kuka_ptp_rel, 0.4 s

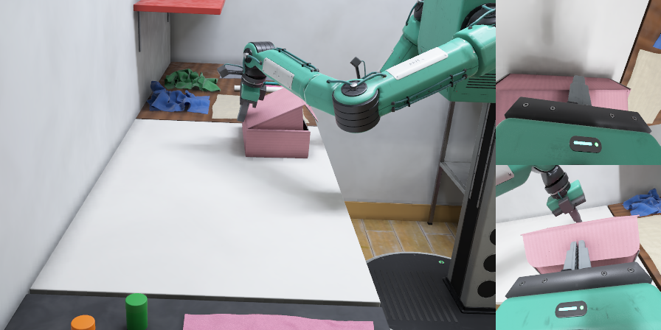R joints 23 16 -70 128 -44 -88 61, 478 4 130, 97 6 -21, 6 -100 1, 3. L joints 66 20 -69 83 64 -79 59, 683 15 78, 21 -27 -94, 1 -96 28, 0. Torso joints 616. Base. Camera 688 1598 570, -2 -93 -38, -100 0 4

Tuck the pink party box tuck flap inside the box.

R: PTP_REL {A1 -0.01, A2 0.43, A3 -0.59, A4 -2.73, A5 -3.67, A6 2.54, A7 2.97}
R: GRIP(6.6)
L: GRIP(0.3)
